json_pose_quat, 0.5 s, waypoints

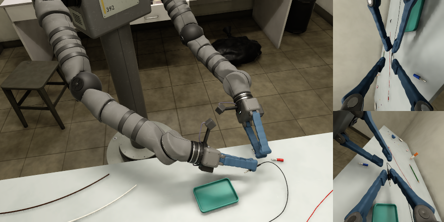R 833 -100 73, 67 66 -35, 67 -31 68, 7. L 835 -45 84, 80 -51 -31, -27 15 -95, 21. Camera 1006 -524 740, -56 43 -71, 67 74 -8
{"right": {"position": [0.833, -0.100, 0.073], "rotation": [0.007, 0.576, 0.585, 0.571], "gripper": 0.007}, "left": {"position": [0.835, -0.045, 0.084], "rotation": [0.277, -0.397, 0.705, -0.519], "gripper": 0.021}}

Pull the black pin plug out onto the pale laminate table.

{"right": {"position": [0.831, -0.100, 0.074], "rotation": [0.012, 0.555, 0.602, 0.574], "gripper": 0.005}, "left": {"position": [0.835, -0.047, 0.084], "rotation": [0.273, -0.400, 0.706, -0.517]}}
